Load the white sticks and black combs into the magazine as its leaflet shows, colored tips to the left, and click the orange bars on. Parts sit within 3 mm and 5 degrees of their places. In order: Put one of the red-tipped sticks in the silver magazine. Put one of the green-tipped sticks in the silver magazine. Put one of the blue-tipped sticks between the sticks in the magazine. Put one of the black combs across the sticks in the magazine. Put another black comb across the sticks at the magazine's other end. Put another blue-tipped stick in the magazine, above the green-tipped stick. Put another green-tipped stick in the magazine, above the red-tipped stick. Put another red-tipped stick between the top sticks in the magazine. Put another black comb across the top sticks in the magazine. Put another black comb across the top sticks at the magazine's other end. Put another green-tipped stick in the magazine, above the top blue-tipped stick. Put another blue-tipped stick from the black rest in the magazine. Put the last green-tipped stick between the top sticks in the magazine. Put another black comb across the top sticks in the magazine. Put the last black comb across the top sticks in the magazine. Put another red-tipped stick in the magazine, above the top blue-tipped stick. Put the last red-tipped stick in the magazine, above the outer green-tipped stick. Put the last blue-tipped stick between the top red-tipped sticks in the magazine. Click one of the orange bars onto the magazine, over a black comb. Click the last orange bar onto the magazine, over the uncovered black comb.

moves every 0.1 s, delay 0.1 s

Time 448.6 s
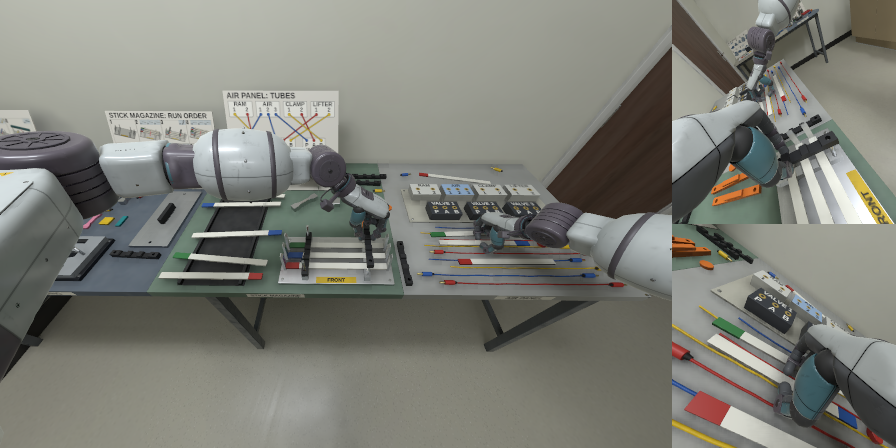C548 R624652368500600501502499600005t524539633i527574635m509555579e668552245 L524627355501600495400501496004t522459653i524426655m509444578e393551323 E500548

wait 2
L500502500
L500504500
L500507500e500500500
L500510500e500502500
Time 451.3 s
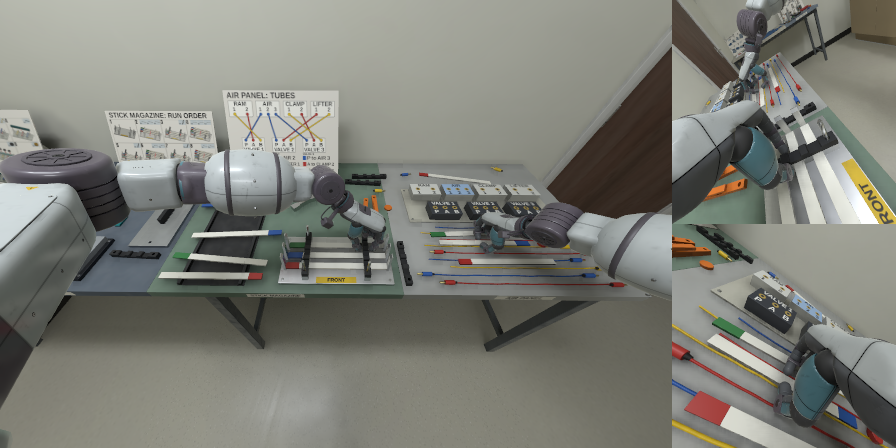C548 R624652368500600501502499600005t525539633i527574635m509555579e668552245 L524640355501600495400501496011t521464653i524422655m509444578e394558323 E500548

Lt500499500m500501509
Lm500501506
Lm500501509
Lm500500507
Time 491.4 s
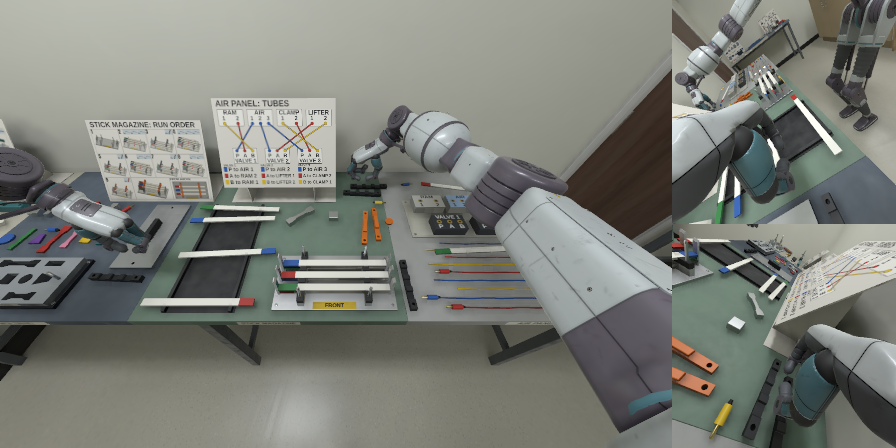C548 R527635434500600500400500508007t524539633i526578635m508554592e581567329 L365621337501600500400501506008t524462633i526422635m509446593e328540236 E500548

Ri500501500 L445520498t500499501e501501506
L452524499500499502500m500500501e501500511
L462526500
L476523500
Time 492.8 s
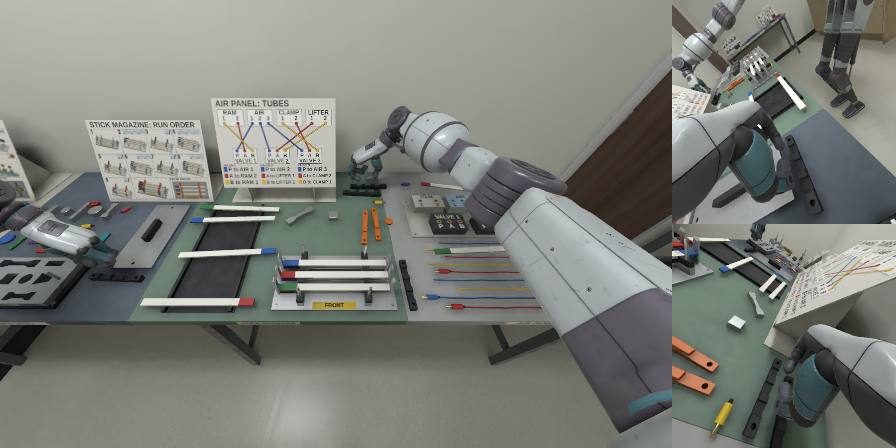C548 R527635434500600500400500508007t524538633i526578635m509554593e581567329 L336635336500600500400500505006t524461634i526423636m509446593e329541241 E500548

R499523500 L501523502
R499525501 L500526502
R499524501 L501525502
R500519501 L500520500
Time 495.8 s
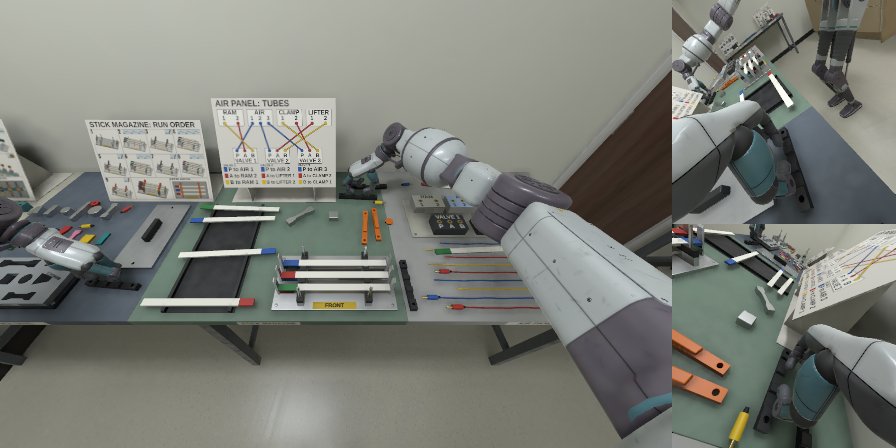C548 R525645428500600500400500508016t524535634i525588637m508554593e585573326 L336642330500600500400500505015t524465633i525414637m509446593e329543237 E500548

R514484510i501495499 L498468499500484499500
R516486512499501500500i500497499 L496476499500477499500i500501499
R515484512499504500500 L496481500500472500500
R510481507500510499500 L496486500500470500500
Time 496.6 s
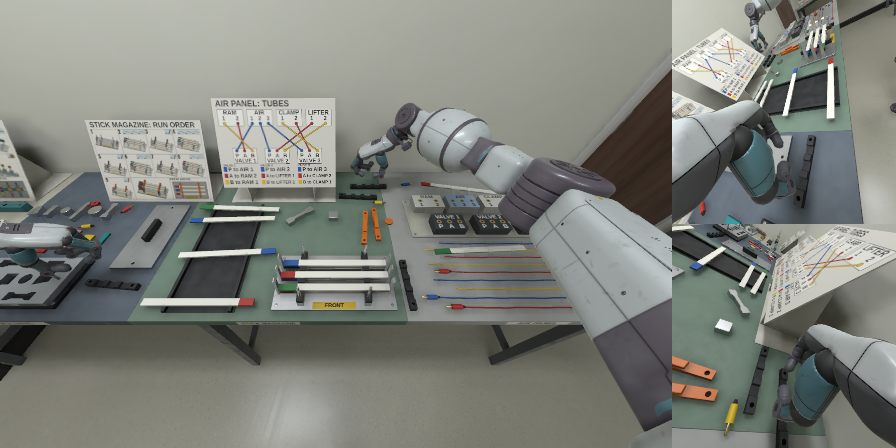C548 R532630433501600499406501533013t524535634i526583635m508554593e595565325 L333626330500600499419500441014t524466633i526417635m509446593e327541214 E500548

R498491494501532501500e538488484 L496503499501468500500
R498495494501532501500 L495504500501468500500
R498500493500531501500 L496508499501469500500
R498501494501531500500 L496511499501470501500e503497481
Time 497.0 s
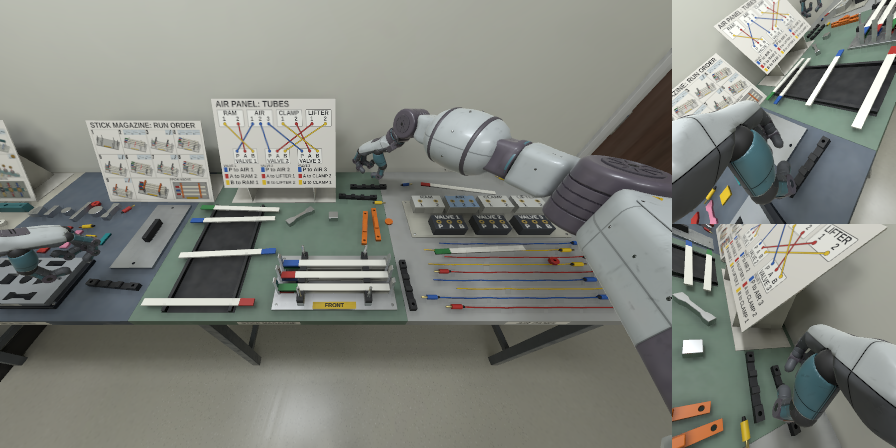C548 R531626431500600499429501571013t524535634i526583635m508554593e610560320 L332627330501600499452499412014t524466633i526417635m509446593e328540203 E500548

R499502494500531500500 L497514499501472501500
R498504494500531500500e505491499 L498519500501478500500
R498504495501531500500 L499521501501485500500
R498510495501531499500 L499524499500492501500
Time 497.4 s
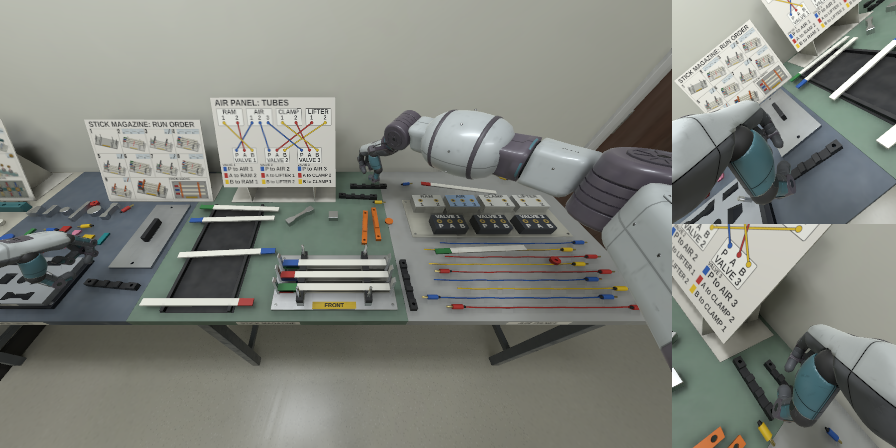C548 R531626428499600500470500595013t524535634i526583635m508554593e615555318 L331634330501600500487500401014t524466633i526417635m509446593e328538199 E500548

R498517494500529499500 L500521499500497501500
R499519496500523499500 L500512500
R499522497500516499500e489509504
R499523497499509499500 Le500503499
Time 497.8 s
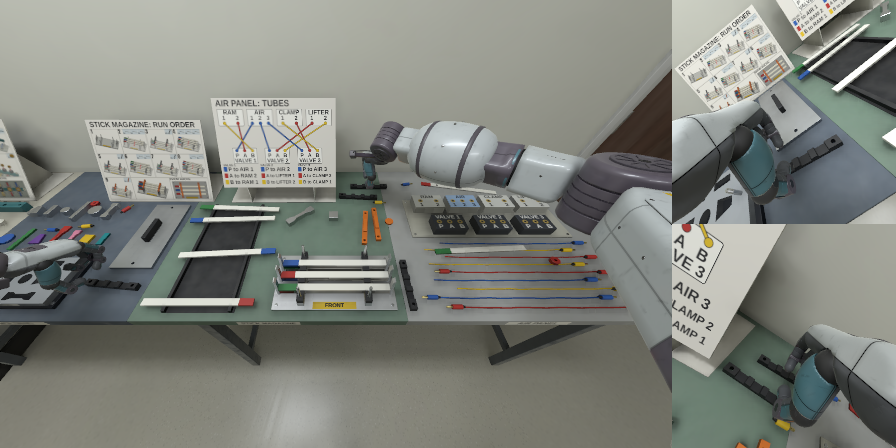C548 R531632427499600500501500600013t524535634i526583635m508554593e613558318 L331639329500600500490500401014t524466633i526417635m509446593e328537200 E500548

R500519499500504499500
R500512499
hold
hold
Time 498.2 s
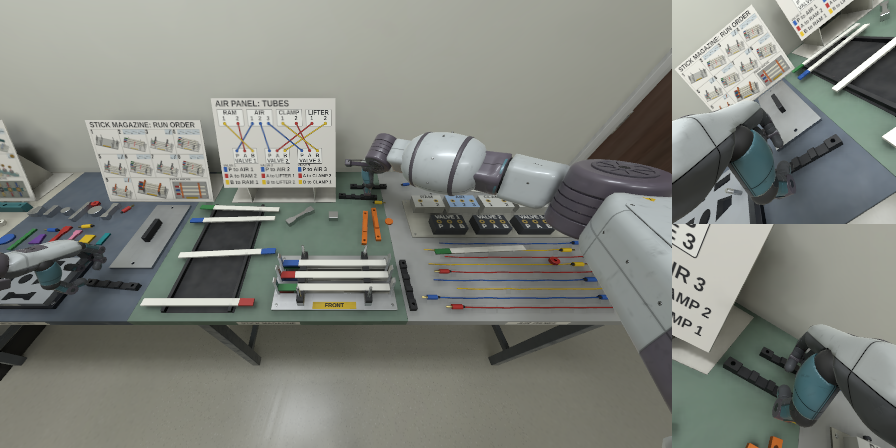C548 R530639426500600500506500600013t524535634i526583635m508554593e610561319 L331639329500600500490500401014t524466633i526417635m509446593e328538200 E500548

hold
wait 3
R499505500 L501506500
R497511500 L502512500
R496518500500501500500 L503519500
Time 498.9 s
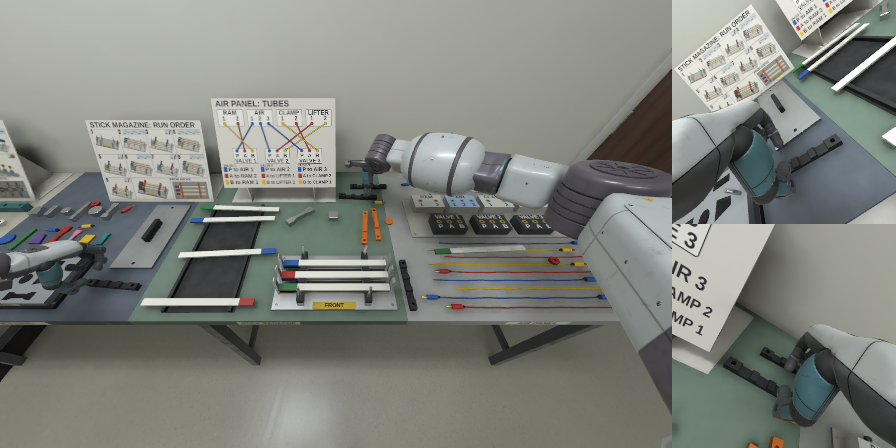C548 R530641426500600500506500600013t524535634i526583635m508554593e609563319 L331642330500600500490500401014t524466633i526417635m509446593e328538201 E500548

R496521501 L503521501
R497521501 L502522500
R499520500e494507501 L501520500
R500516500 L500517500501500500500
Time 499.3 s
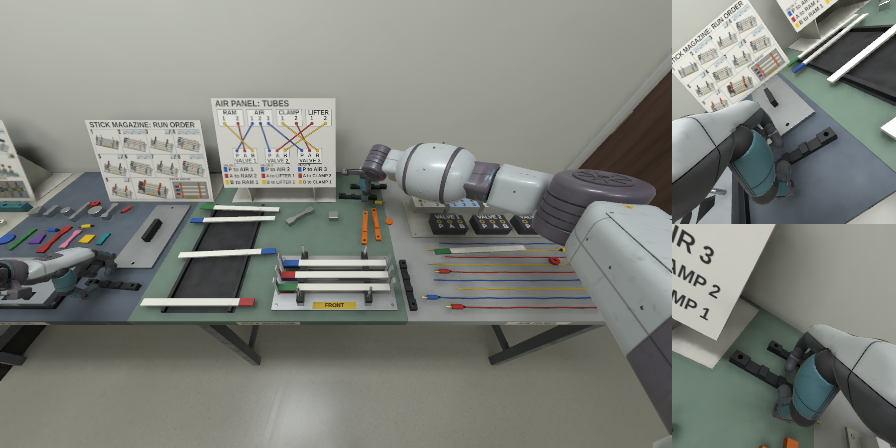C548 R529648426500600500507500600013t524535634i526583635m508554593e607566319 L332649329500600500490500401014t524466633i526417635m509446593e328539204 E500548

R500513500500500500500 L501514500
R499511499 L501511499
R500506500 L500506500
R500506499i500500501
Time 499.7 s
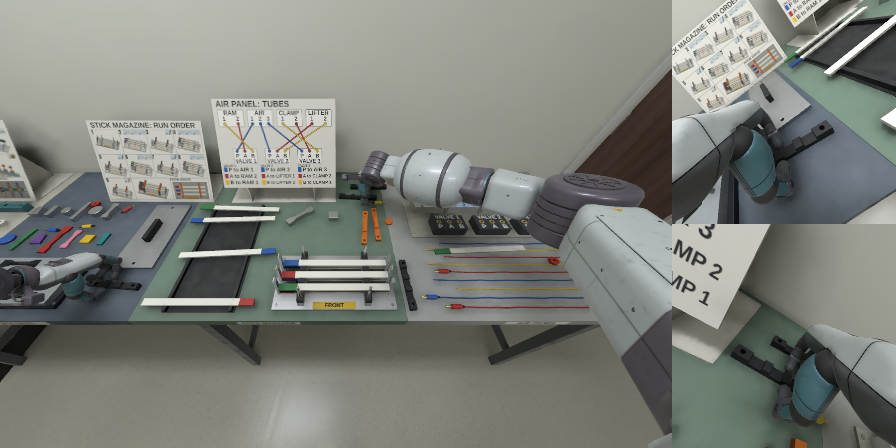C548 R529652427500600500507500600013t524535634i526582634m508554593e606568320 L332654330500600501490501401014t524466633i526418635m509446593e327539207 E500548

Rt501499500
Rt500501499i500498500m500500498 Li500500501
Rt501503498i501496499m500499496
Ri500497500
Rt500504499i500497500m500500496 Lt500497500i500502501
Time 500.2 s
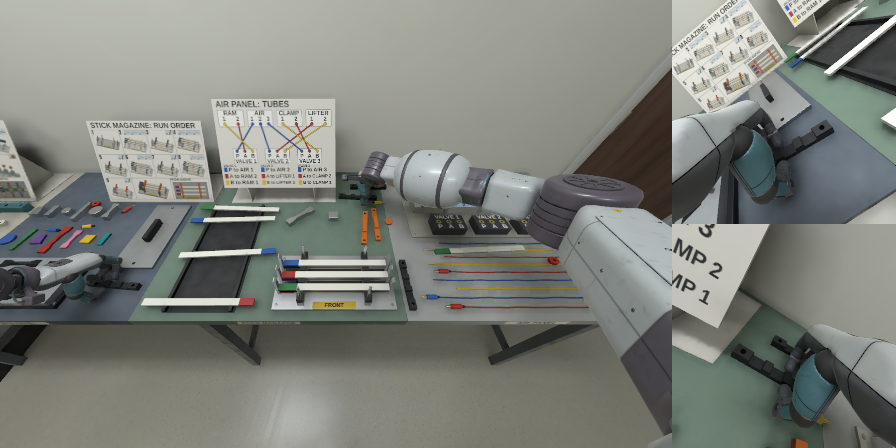C548 R528653427499600500507500600011t524536632i526580633m509554591e605569320 L332654330500600501490501401014t524466633i526418634m509446593e327539208 E500548

R500503499t500505499i500496500m500500496 Lt500496501i500504501
Rm500500496
Rt500503499i500497500m500500496 Lt500497500i500504501
R500502500t500503500i500496500m500500496 L499503500i500504501
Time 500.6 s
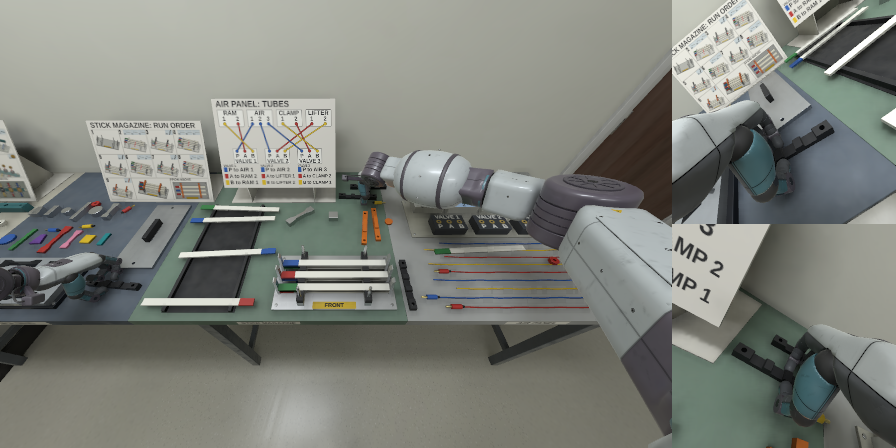C548 R528653427500600500507500600004t524540631i527576633m509554586e606569320 L332654330500600501490501401009t524462633i526421635m509446593e327539207 E500548

Rt500503500m500500496 Li500504501
Rt501504500i501496500m500500496 Lt500498500i500504501
Rt501505499i501495500m500501497 Lt500501500i500500501
Ri501495499 Lt500498498i500502499m500500497
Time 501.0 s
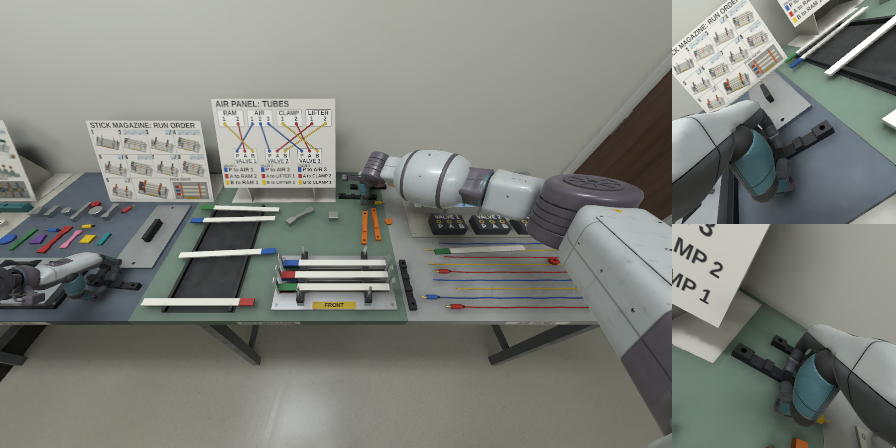C548 R528653427500600500507500600003t524541632i527575633m509554581e605569320 L332654330500600501490501401005t524461633i527425635m509446593e327539208 E500548

Rm500502499 Lt501495497i501504498m500501496
Rt500506498i500494498 Li501505498m500501496
Lt501494498i501505498m500500496
Li501505499m500500496
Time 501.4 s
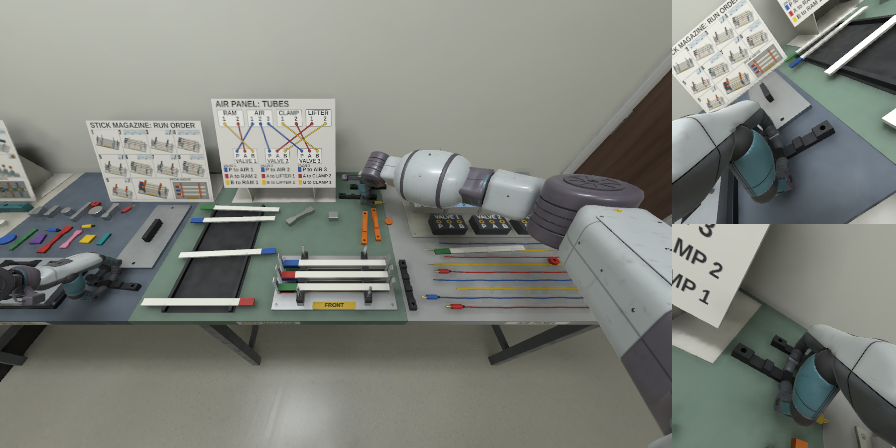C548 R528653427500600500507500600004t524541632i527575634m509556579e606569320 L332654330500600501490501401004t524460632i527426634m509447589e327539208 E500548

Lm500500496
Lm500500496
Li500506498m500500496
hold
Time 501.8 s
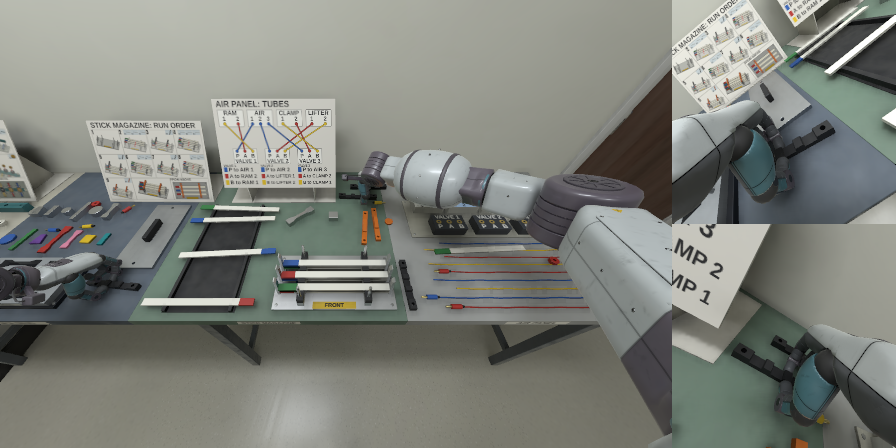C548 R528653427500600500507500600004t524541632i527575634m509556579e606569320 L332654330500600501490501401003t525460632i527426634m509446584e327539208 E500548

Lm500499497
R500501499
R500497499
R500491500 Lt500494498m500499498
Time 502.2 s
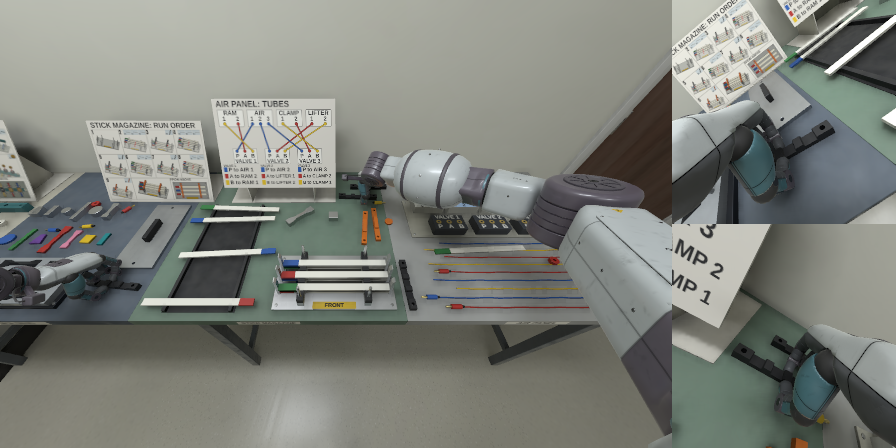C548 R528652427500600500507500600004t524541632i527575634m509556579e606569320 L332654330500600501490501401004t525460632i527426634m509445580e327539208 E500548

R500484501
R500478501
R502476500e506486501
R508478501e508485500
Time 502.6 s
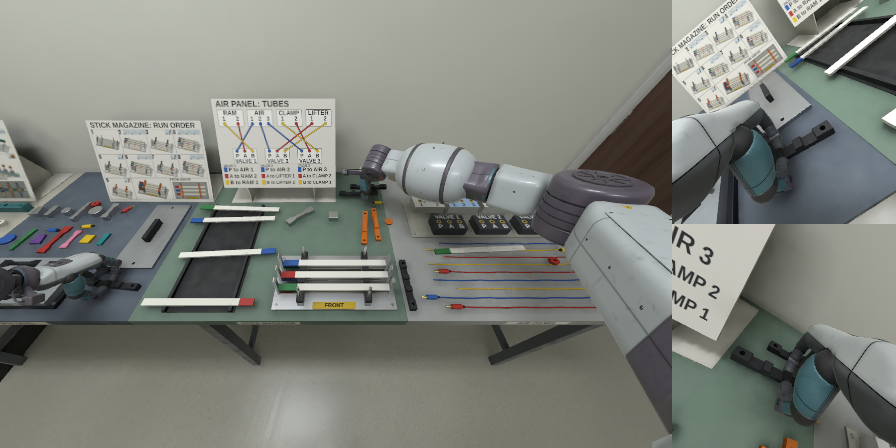C548 R529646426500600500507500600004t524541632i527575635m509556579e607566320 L332654330500600501490501401004t524460632i527426634m509444578e327539208 E500548

R515483502
R520486502
R520483501499499500500
R515474493500495500500
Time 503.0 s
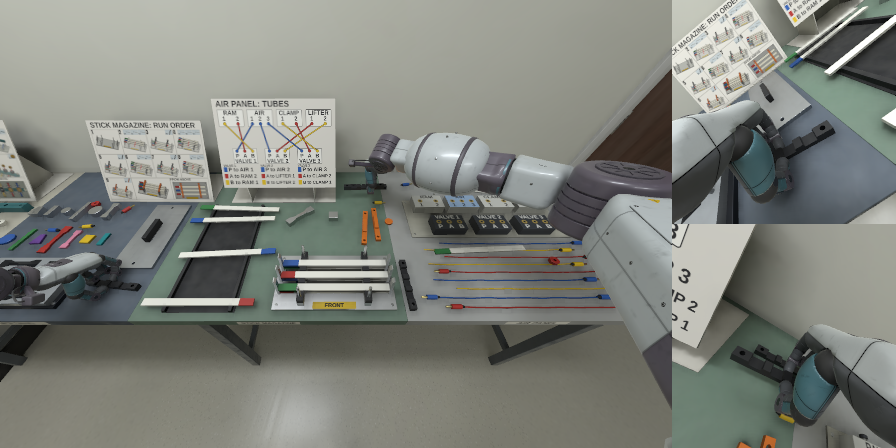C548 R535639427500600500507500600004t524541632i527575635m509556579e611562318 L332654330500600501490501401004t524460632i527426634m509444578e327539207 E500548

R506465483500490500500
R499460470500484500500e530477485
R494460461499480500500e532476482
R491469452499475501500e534481477
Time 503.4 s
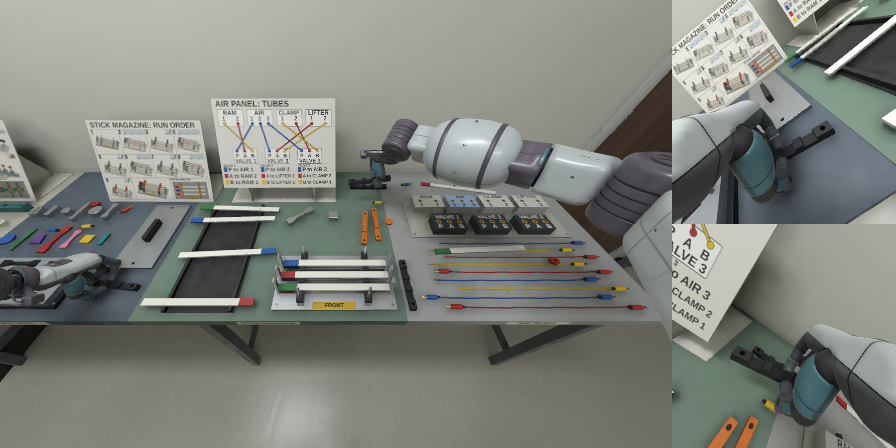C548 R537625419500600501491499600004t524541632i527575635m509556579e621555313 L332654330500600501490501401004t524460632i527426634m509444578e327539207 E500548

R489478447499472501500e533487475
R490489443499470501500e531492474
R489497441499469501500e528496475
R489500440499469501500e525497476
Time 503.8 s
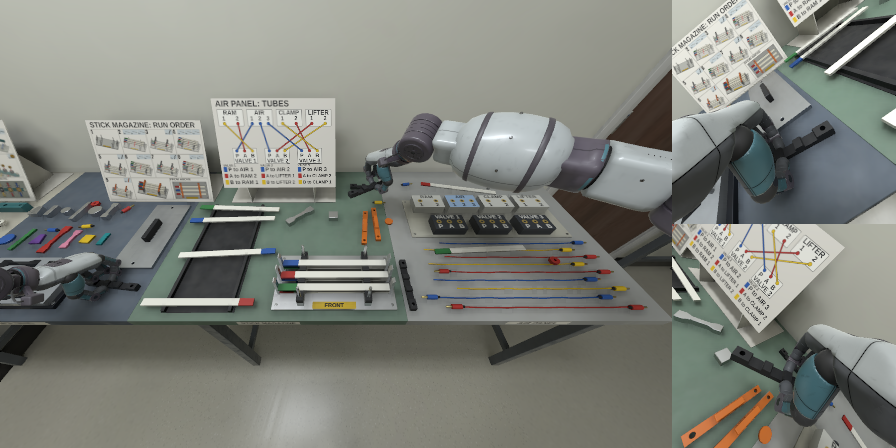C548 R533617397501600501455499589004t524541632i527575635m509556579e634549304 L332654330500600501490501401004t524460632i527426634m509444578e327539207 E500548

R488500439498468501500e521497478
R488500439498468502500e518498480
R488500440498468502500e516499482
R489502439498469501500e513501485
